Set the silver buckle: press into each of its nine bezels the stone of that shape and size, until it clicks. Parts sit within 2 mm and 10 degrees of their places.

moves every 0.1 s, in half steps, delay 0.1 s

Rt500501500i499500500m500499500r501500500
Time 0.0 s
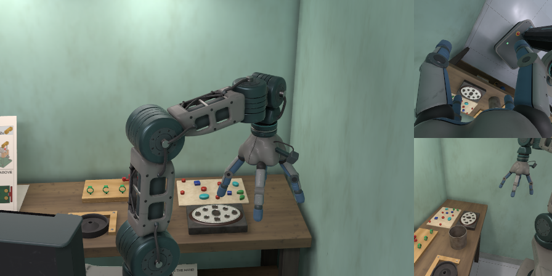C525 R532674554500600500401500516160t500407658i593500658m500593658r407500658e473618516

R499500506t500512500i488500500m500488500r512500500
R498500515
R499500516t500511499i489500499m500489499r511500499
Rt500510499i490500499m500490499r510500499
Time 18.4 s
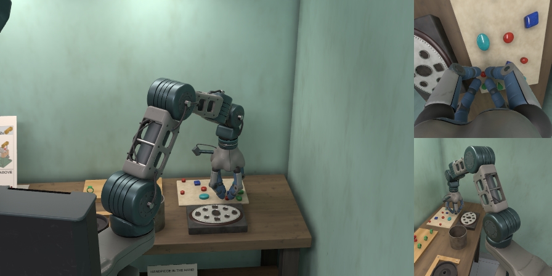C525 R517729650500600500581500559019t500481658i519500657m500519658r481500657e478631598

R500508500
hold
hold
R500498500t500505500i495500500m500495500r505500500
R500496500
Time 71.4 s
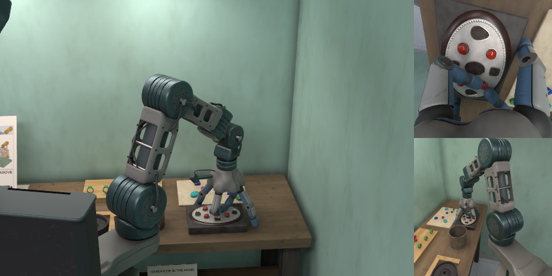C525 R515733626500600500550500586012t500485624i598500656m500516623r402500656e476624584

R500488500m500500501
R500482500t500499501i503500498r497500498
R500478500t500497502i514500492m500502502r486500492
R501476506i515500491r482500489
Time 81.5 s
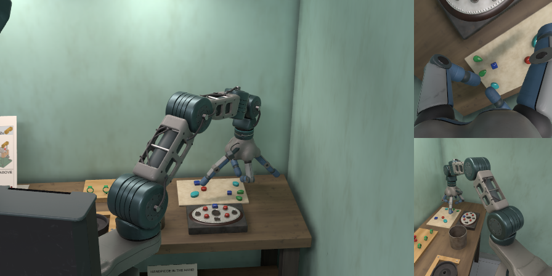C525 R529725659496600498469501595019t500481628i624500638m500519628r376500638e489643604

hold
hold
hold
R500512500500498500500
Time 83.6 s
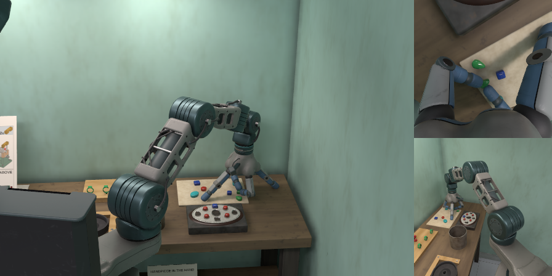C525 R529738660497600499464500593008t500487627i625500637m500514627r375500637e491647606

Rt500502499m500497498
Rr507500507
Ri493500507r508500506
R498506499r508500506
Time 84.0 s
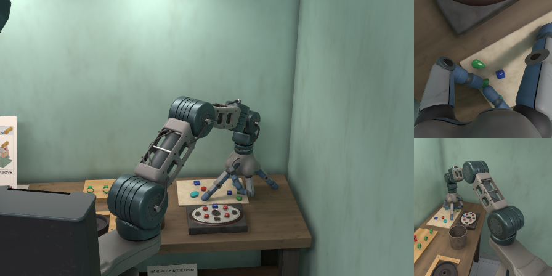C525 R529737660497600499464500593007t500487627i624500638m500513627r377500639e491647606

R499498497r507500506
R499488494i492500506m500498499
R498478487500506500500i492500506r507500505
R497470482500512500500i493500505r507500505
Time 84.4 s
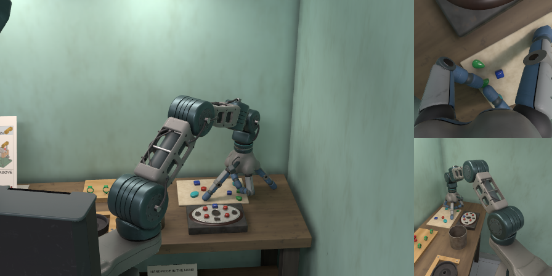C525 R529736659497600499465500594007t500487627i619500643m500513627r382500643e490646605

R497470479500520500500i493500505r506500504
R495478481499528502500r506500504
R497480479499534502500i495500504
R496480476500536500500i497500502
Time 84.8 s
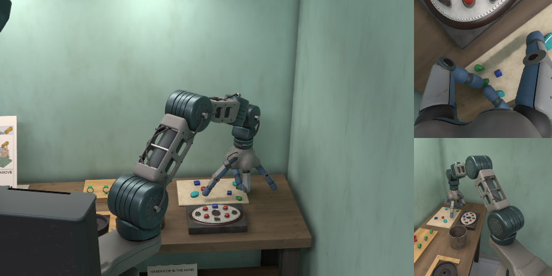C525 R528730655497600499481500598007t500487627i611500648m500513627r389500648e489641602

R495482474500538500500r501500501
R492484474499538502500
R494484472499538502500
R495484471500538500500
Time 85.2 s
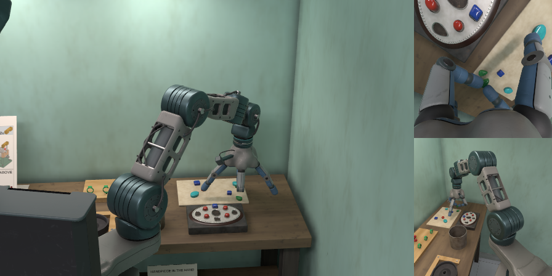C525 R527726649497600500510500600007t500487627i609500650m500513627r391500650e487636597

R495486471500538500500
R495488471500538500500
R495488471499538502500
R496488469499538502500
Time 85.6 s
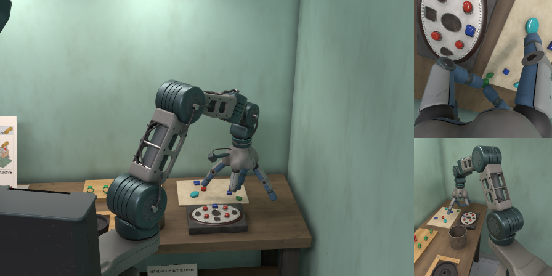C525 R526723643497600502538500593007t500487627i609500650m500513627r391500650e484631592

R495490471500538500500
R493492470500538500500
R493494470499538502500
R494494468499538502500
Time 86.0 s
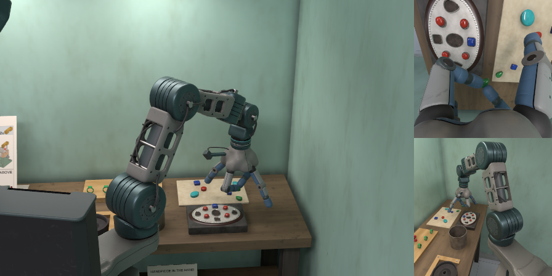C525 R524721635497600503565500576007t500487627i609500650m500513627r391500650e480627587

R494496468500538500500
R494496468500538500500
R494500468500538500500
R494502468500538500500
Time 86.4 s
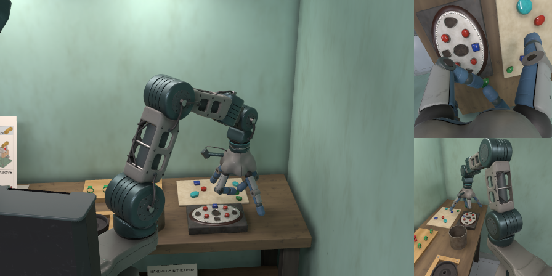C525 R523721629498600503582500557007t500487627i609500650m500513627r391500650e477624583

R495506471500538500500
R494508472500538500500
R496512476500534500500
R497516482500528500500
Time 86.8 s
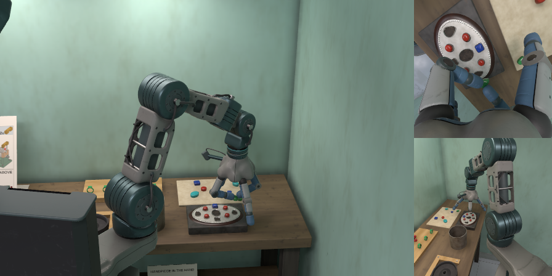C525 R522722623499600504596500529007t500487627i609500650m500513627r391500650e474622580

R498520487500518500500e506500494
R498520492500512500500
hold
R498504499
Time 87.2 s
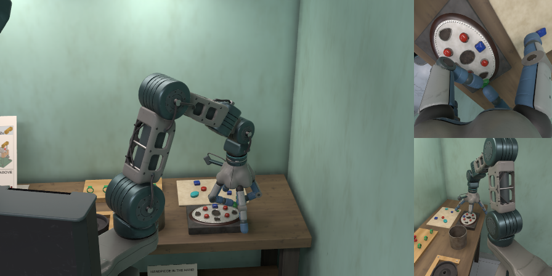C525 R522726621500600504598500519007t500487627i609500650m500513627r391500650e475622579

hold
hold
R500508500i502500499m500497498r498500499
R500516500499500502500t500504497i501500500m500495496r500500499
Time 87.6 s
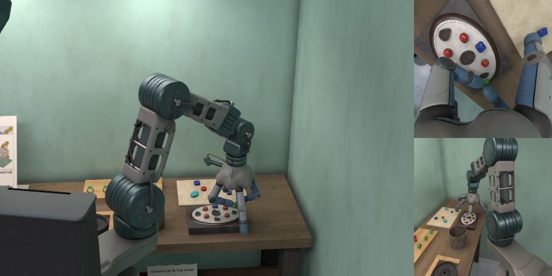C525 R522726621500600505598499519007t500487627i609500650m500513627r391500650e475622579

R500520500t500505495i497500502m500492493r503500501
R502518501t500506495i495500503r505500503
R500516500i496500502m500491493r507500504
R500512500i496500502
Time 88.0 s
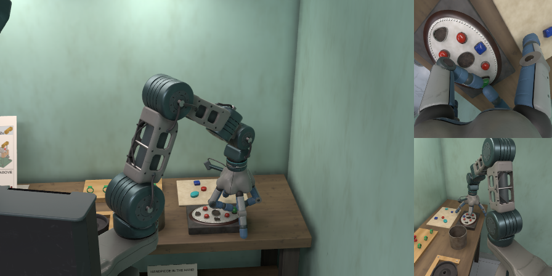C525 R522730621499600504598500519006t500488627i606500651m500513627r393500651e477623581

R500512500i495500503r507500504
R498512499i494500503m500491492r506500503
R498516499
R498520499
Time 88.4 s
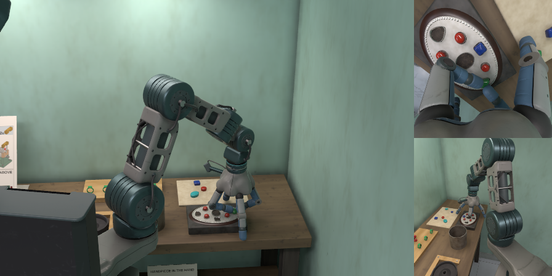C525 R522732621499600504598500519007t500488627i601500654m500513627r401500655e477624581

R497522498i497500501m500491494
R497524498
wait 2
Rt500504499m500493497
R499520497t500501500m500498499
Rt500499500m500501500
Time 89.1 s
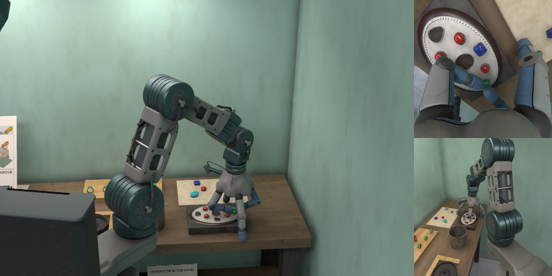C525 R521732621500600505598499519007t500488625i597500656m500514624r402500655e478624582

R499516497t500497501m500503501
R499508497t500496501m500504501
R498500499
R500496500
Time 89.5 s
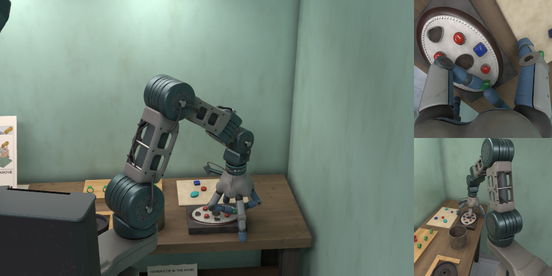C525 R522733621499600504598500519013t500485624i598500655m500516624r402500655e478624582

R500490500m500500501
R500482500
R500478500t500498501i511500494m500500501r488500494
R501476506t500498502i515500492m500501502r482500489
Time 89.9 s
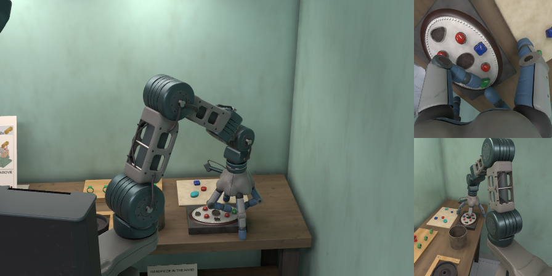C525 R521730621499600504598500519015t500484625i598500655m500517625r402500655e476623581

R503476514500498500500t500498502i519500488m500502502r483500489
R505474534500494500500i516500488r486500490
R510476553500488500500t500499501i512500491r490500492
R515482575500478500500r493500494
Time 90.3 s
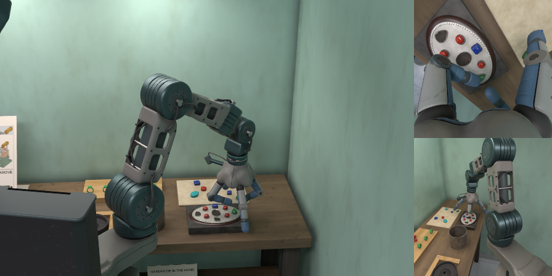C525 R522725624499600504598500521018t500481627i616500645m500519627r384500645e476623581

R520490590498472499500i504500497r495500496
R518500589498472499500i502500498
R514506577500476500500
R510510553500484500500
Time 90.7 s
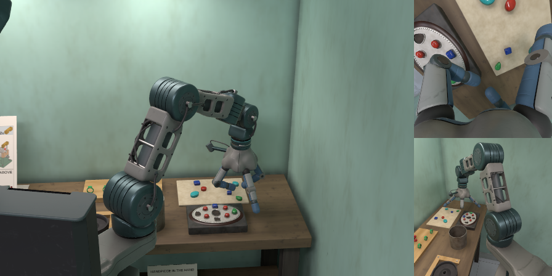C525 R526723641498600503592501538019t500481627i623500639m500519627r376500638e481629592

R506512532501492498500
R502510515
hold
hold
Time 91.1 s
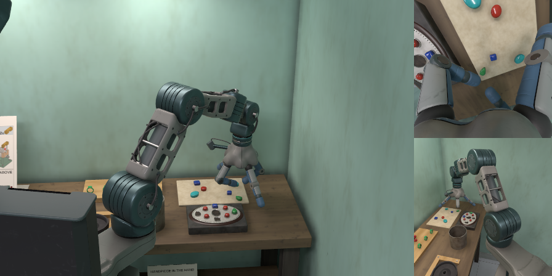C525 R527725650498600502589500545019t500481627i624500638m500519627r376500638e484634598

hold
hold
R501510498500502500500
R501524498500504500500
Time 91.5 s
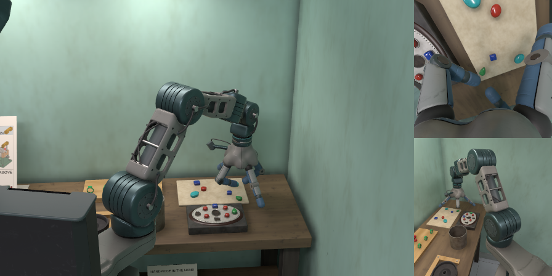C525 R527726649499600503589500545019t500481627i624500638m500519627r376500638e484634598

R498536499500506500500
R498542499500508500500
R498540499
R500534500
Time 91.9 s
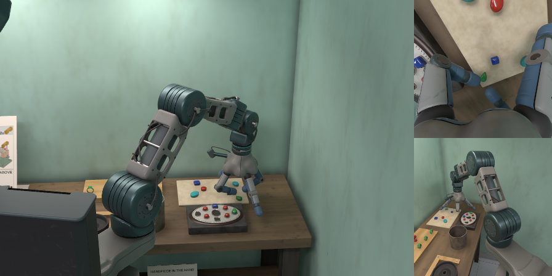C525 R527733649498600502591500541019t500481627i624500638m500519627r376500638e485636599

R500524500
R500518500
Rr499500499
Rr499500499
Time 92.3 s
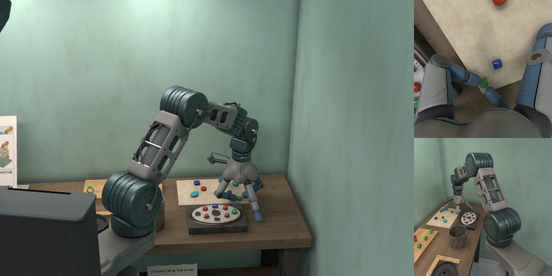C525 R527737649499600503591500541019t500481627i625500637m500519627r375500637e486637600

Rt500505500m500495500r501500501
hold
Rt500505500
Rt500505500m500495500
Rt500505500m500495500
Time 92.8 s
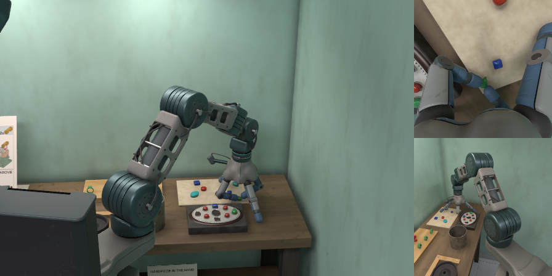C525 R527738649499600503591500541010t500486627i625500637m500515627r374500637e486637600

Rt500500499m500499499
Rt500501498i496500504m500497497r504500504
Rt500501497i493500507m500497496r507500507
Rt500502498m500496497
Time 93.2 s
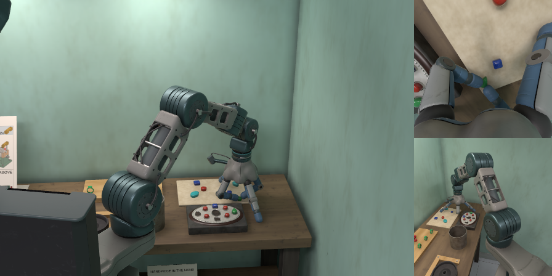C525 R527738649499600503591500541008t500487627i625500637m500514627r375500637e486637600

Rt500502499i493500507m500497499r507500507
Ri492500506r508500506
Rr508500506
Ri493500506m500497498r507500506
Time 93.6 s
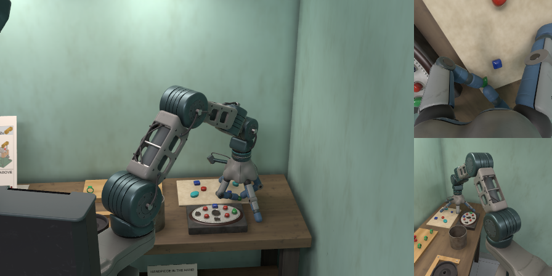C525 R527737649499600503591500541007t500487627i624500639m500513627r377500639e486637600

hold
R498498499i493500506
R499488497
R501472491m500498498r507500505
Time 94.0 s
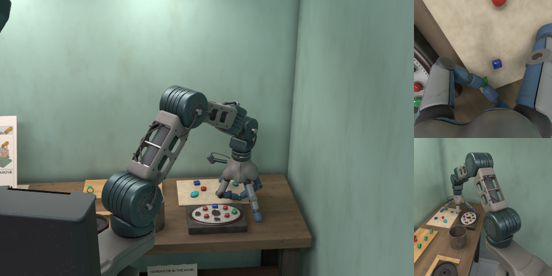C525 R527737649499600503591500541007t500487627i623500639m500513627r378500640e486637600

R501458484i493500505r507500505
R499446476500504500500i493500505r506500504
R493440465500512500500i493500505r507500505
R482438453500522500500
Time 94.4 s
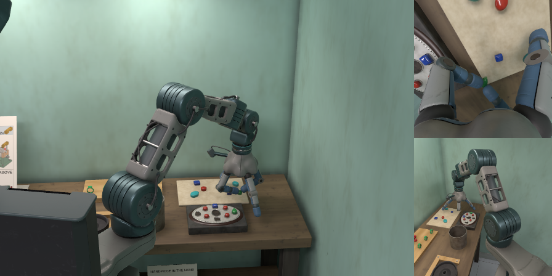C525 R527727645499600503592500539007t500487627i613500646m500513628r387500647e482631594

R468440442501530503500i497500502r503500502
R451450439501534503500t500501499
R437464438499534502500
R424482444497534501500
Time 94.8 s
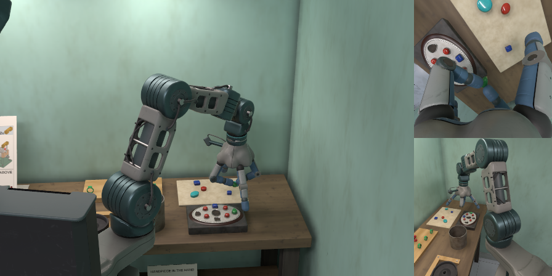C525 R519716633499600504598500517007t500487627i610500649m500513627r391500650e470622582

R419496448499536502500
R421514453500536500500
R426528459500534500500
R441540470499528502500
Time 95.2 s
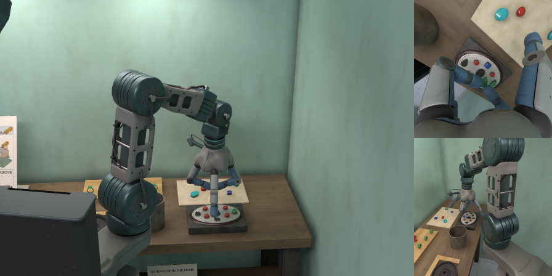C525 R504715623500600505600500494007t500487627i609500649m500513627r391500650e458618575

R462544479499522502500
R480540487499514502500
R492530495500508500500r499500499
R497516498
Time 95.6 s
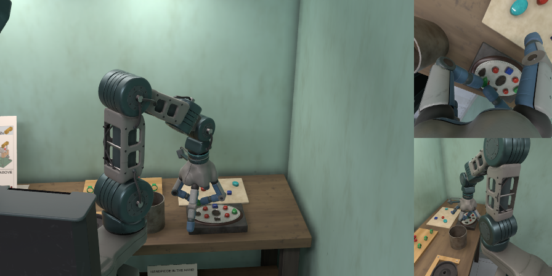C525 R495724619501600505597500478007t500487627i609500649m500513627r391500650e453618573

hold
R500500500
hold
hold
hold
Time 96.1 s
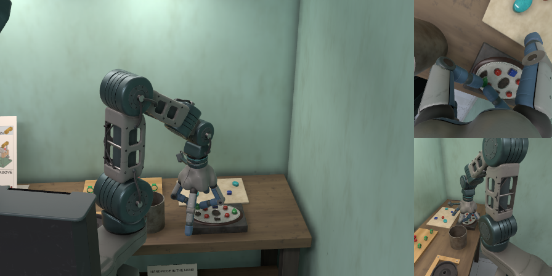C525 R495726618501600505597500476007t500487627i609500649m500513627r390500649e453618574

R500510500t500503498i501500499m500496496r499500500
R500518500t500504497i498500501m500493494r502500501
R500522500497500501500t500506496i494500503m500491492r505500503
R499518502i494500504r507500504
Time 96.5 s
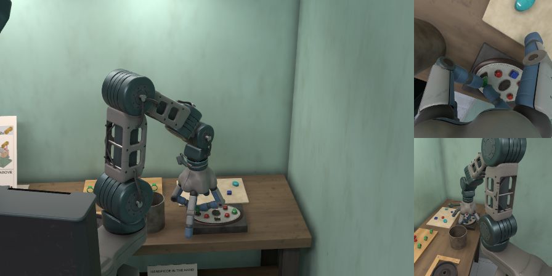C525 R495728618501600504597500476007t500487627i609500649m500513627r391500649e454618575

R501516503t500506495i494500503r507500504
R500512500i495500503r506500504
R501510498i494500503r506500503
R500512500
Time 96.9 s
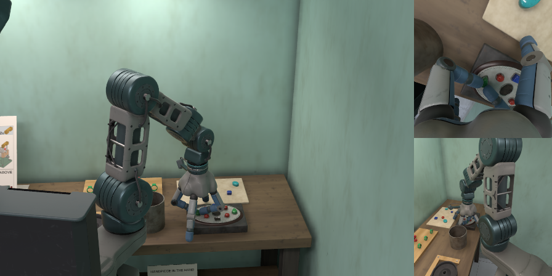C525 R495731619501600504597500476007t500487627i601500654m500513627r399500654e456619578

R498516499
R498518499
R499522497
R499524497
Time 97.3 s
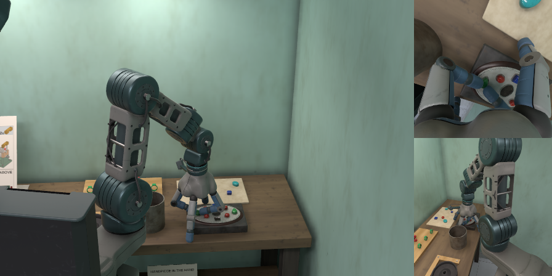C525 R495732619501600504597500476007t500487626i599500655m500514625r402500655e456619578

hold
R499522497
hold
R499522497499502502500
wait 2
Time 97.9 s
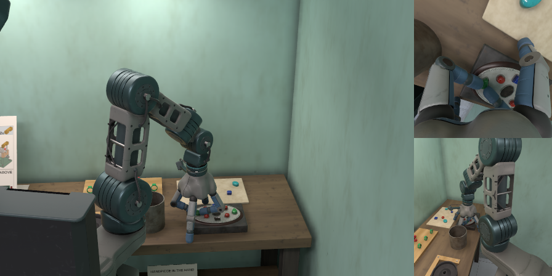C525 R495733619502600505597500476008t500487624i598500655m500514624r402500655e457619578

R499520497t500504499i499500501m500493498r501500501
R499518497t500501499i499500500m500498499r501500500
Rt500499500i501500500m500501500r500500499
R499514497t500497500i501500500m500504500r500500499
R499508497t500497501m500504502
R499500497r501500501
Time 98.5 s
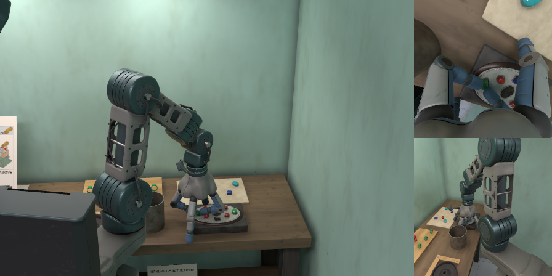C525 R495733619502600504597499476009t500487623i599500655m500514621r402500654e457619578

R501494498i501500499r500500501
R503490499i502500499m500503503
R503484499i500500499m500503502
R500478500t500494501i510500494m500505502r490500494
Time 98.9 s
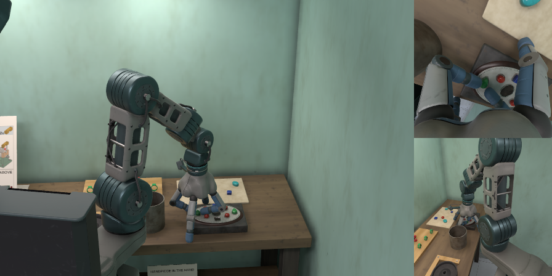C525 R495732619501600504597500476014t500484624i600500655m500517624r401500655e456619578

R499476506t500494502i515500491m500504502r483500490
R500478514t500494502i515500491m500504502r482500489
R502478532500504500500t500497502i513500491m500502502r485500489
R504478550500510500500i511500491r490500492
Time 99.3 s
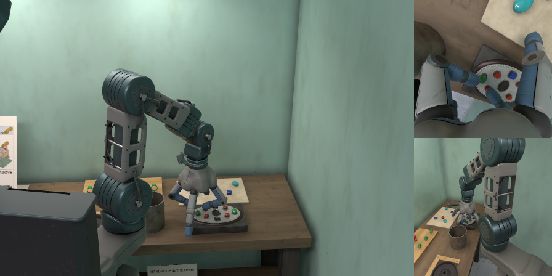C525 R495727620501600504597500476024t500478626i612500648m500522626r388500647e454618576

R505482571500520500500m500501501r493500494
R506488589500528500500i506500495
R503494598498532499500
R495500598500532500500
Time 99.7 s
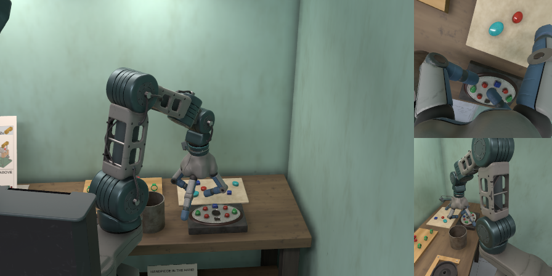C525 R496723637501600503592500460027t500477627i623500639m500523627r377500639e457621588

R488504587500528500500r499500499
R484508568500524500500
R483510546501514498500
R486510527503506499500
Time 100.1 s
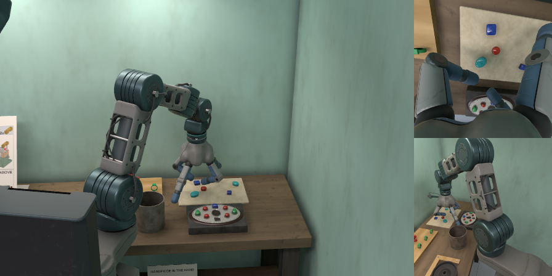C525 R494724652501600501583500444027t500477627i624500638m500523627r376500638e458625598

R493506512
hold
R500500500500500500500
hold
R500502500
R501512498
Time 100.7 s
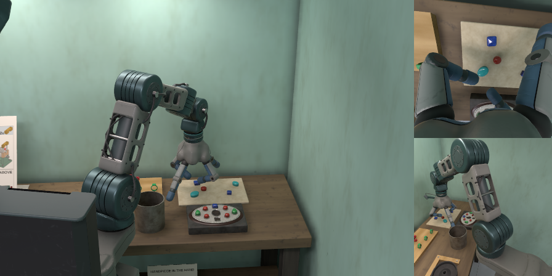C525 R492725656502600502581500441027t500477627i624500638m500523627r376500638e457626600

R501524498
R500536500
R499542502
R499540502
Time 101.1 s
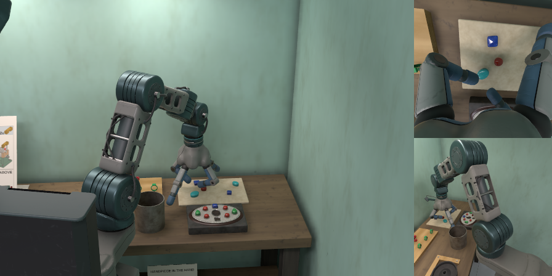C525 R492731656502600502581500441027t500477627i624500638m500523627r376500638e459628603

R500534500
R501526498
R500518500
Ri501500499
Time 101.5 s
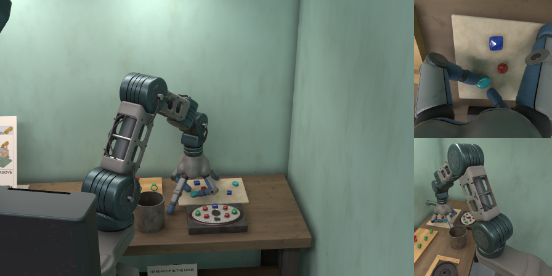C525 R492737656502600502581500441027t500477627i625500637m500523627r376500638e460630605

R500506500500500500500
Rt500505500i499500501m500495500
hold
Rt500505500
